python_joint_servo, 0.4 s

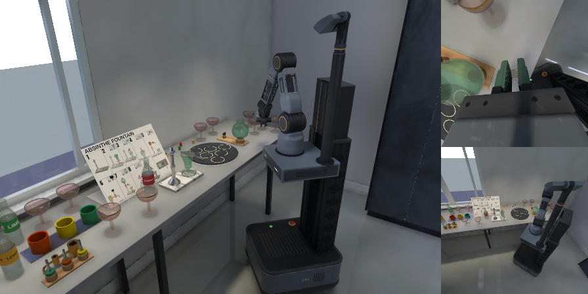R joints 80 13 139 -107 16 -49, 81 -395 139, -17 -56 -81, -95 30 0, 14. Torso joints 494. Base. Camera 712 1426 811, -17 -90 -40, -98 19 -2
arm.servo_j([1.388, 0.233, 2.429, -1.870, 0.287, -0.851])
arm.gripper.move(0.014)
torso.move(0.494)
base.move(0.000, 0.000, 0.000)

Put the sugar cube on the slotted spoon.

arm.servo_j([1.107, -0.031, 2.511, -1.181, 0.359, -1.460])
arm.gripper.move(0.013)
